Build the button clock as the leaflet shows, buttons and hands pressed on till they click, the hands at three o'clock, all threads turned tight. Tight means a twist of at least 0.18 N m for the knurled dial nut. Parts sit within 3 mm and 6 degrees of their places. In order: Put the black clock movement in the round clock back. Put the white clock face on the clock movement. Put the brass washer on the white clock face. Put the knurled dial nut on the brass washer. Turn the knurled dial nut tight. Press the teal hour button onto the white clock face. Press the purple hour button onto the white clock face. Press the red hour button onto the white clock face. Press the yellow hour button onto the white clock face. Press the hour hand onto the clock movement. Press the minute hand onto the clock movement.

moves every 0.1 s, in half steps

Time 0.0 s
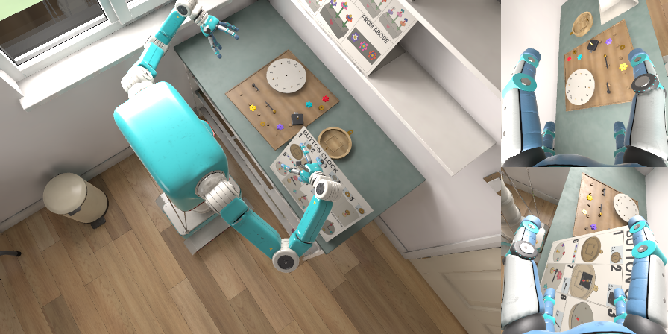C572 R549810358470567568595517525126t500427623i572500623m500572623r428500623e533817272 L475797485573559465456501410126t500573623i573500623m500427623r427500623e394824501

R498498499 L498498499
E491500
E467498
E434497
E402495
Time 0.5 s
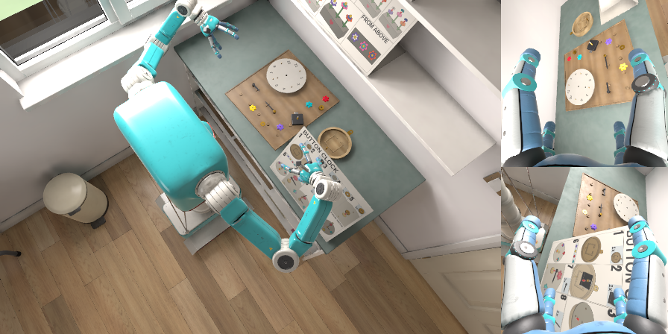C572 R549810358470567568595517525126t500427623i572500623m500572623r428500623e533817272 L475797485573559465456501410126t500573623i573500623m500427623r427500623e394824501

E379494
E370494
E375494
E396495
E428497
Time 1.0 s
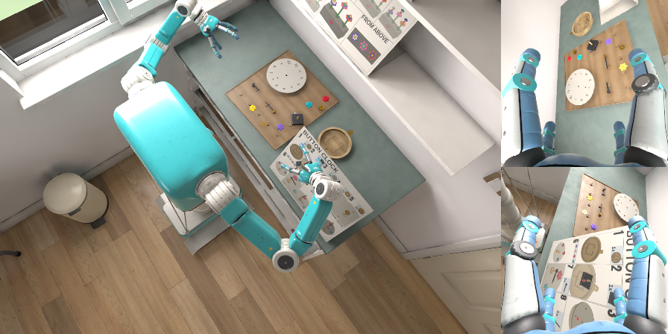C572 R549810358470567568595517525126t500427623i572500623m500572623r428500623e533817272 L475797485573559465456501410126t500573623i573500623m500427623r427500623e394824501

hold
hold
hold
hold
hold
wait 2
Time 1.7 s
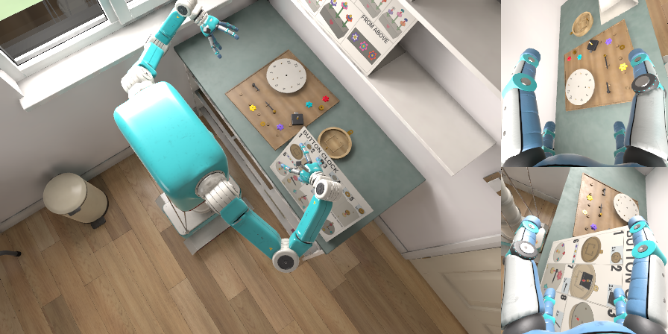C572 R549810358470567568595517525126t500427623i572500623m500572623r428500623e533817272 L475797485573559465456501410126t500573623i573500623m500427623r427500623e394824501

L520468481510506504500
L542442461520510511500
L552432453523512514500
L547434452522512512500e568396518
L536444461519510509500e551408509
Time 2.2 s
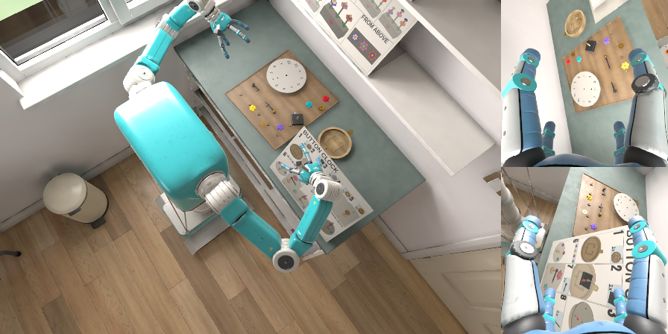C572 R549810358470567568595517525126t500427623i572500623m500572623r428500623e533817272 L487783475563572471447512416126t500573623i573500623m500427623r427500623e410804506

L527456472514508507500e538428502
L517474482e519458499
L504490494e504490500
hold
L498498501500500500500
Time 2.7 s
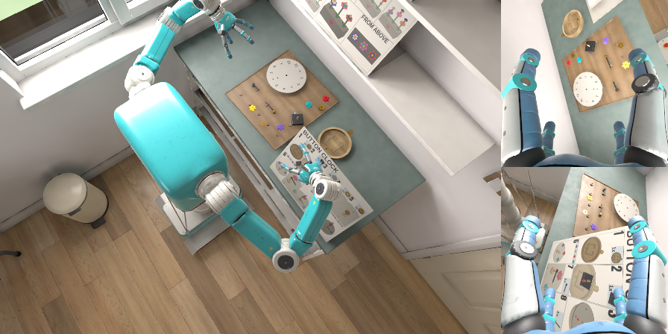C572 R549810358470567568595517525126t500427623i572500623m500572623r428500623e533817272 L489779472560575472445514418126t500573623i573500623m500427623r427500623e415794506

Re497496499 L499494498e498496501
R499488498e498492501 L499488498e488482503
R497474499e499482503 L497476499e481462506
R497460499e502470504 L497460499e481448506
R499450498e504460505 L497448499e486440503
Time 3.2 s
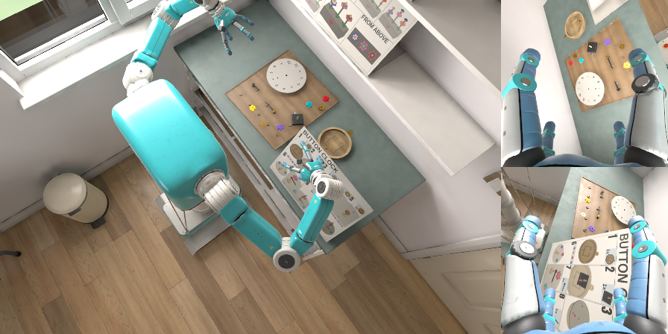C572 R549804358470566569595517525126t500427623i572500623m500572623r428500623e533813273 L489772472560575472445514418126t500573623i573500623m500427623r427500623e412786507

R499454498e502460504 L498452501e488446503
R498456501e499462503 L500458500e490452502
R498456501e499460503 L499458498e490452502
R500454500e500458500 L499454498e492448501
R499456498e500462500 L497456499e492452501
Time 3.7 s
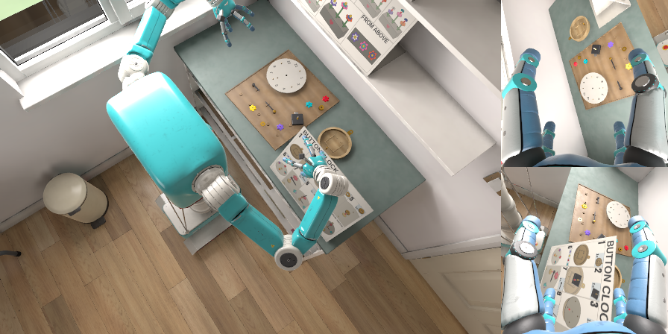C572 R549792358470567568595517525126t500427623i572500623m500572623r428500623e533801274 L490760472560575472445514418126t500573623i573500623m500427623r427500623e409771508

R499460498e498466501 L498462501e492458501
R500462500e496466502 L500462500e492458501
R498470501e494468500 L499468498e488460503
R497484499 L497482499e490476502
Le494490502
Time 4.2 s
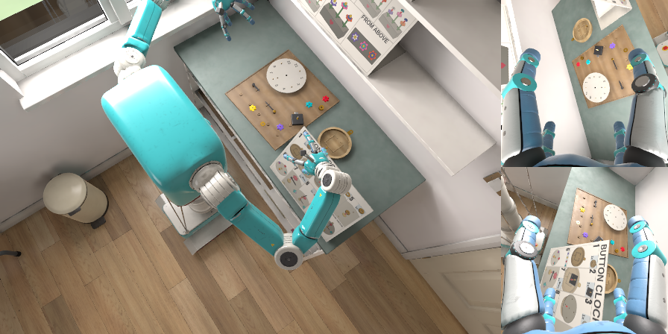C572 R549785358470567568595517525126t500427623i572500623m500572623r428500623e533793274 L489754472560575472445514418126t500573623i573500623m500427623r427500623e407761508

L499498498
hold
hold
hold
B500500497
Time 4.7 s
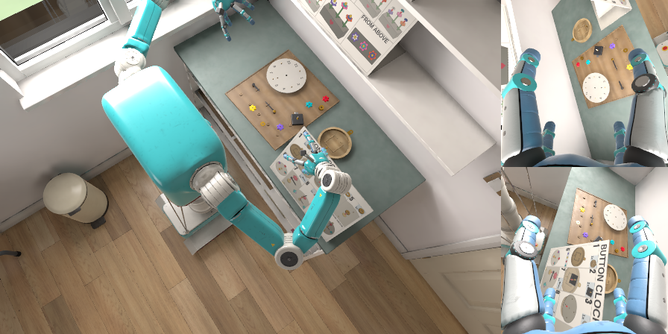C572 R549785358470567568595517525126t500427623i572500623m500572623r428500623e533793274 L490753472560575472445514418126t500573623i573500623m500427623r427500623e407760508

B499500491
B498500481
B498500471
R496496495 B497499464
L502498499 B496498457
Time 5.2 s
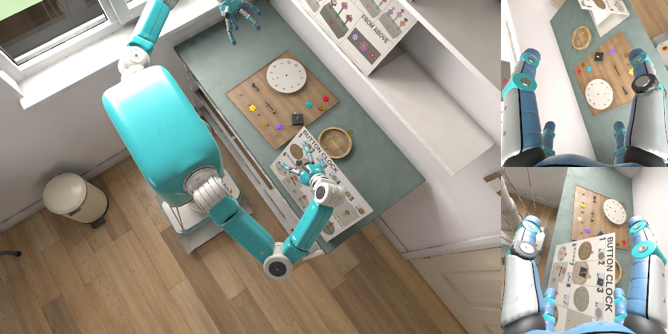C572 R546785347476567571597517516126t500427623i572500623m500572623r428500623e524793266 L497753466558575467438514423126t500573623i573500623m500427623r427500623e416760509

R502498499 B495497449
B494496441
B494494435
R499498498 L499496498 B494492428
R500498497 B494491422
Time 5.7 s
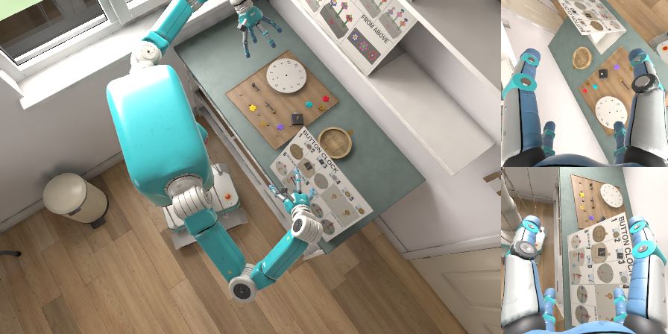C572 R535785322492566574598517495126t500427623i572500623m500572623r428500623e497793249 L512753449549575455422514438126t500573623i573500623m500427623r427500623e441760509

L500498497 B493489416
B493487414
B494484410
B494483405
B495481405
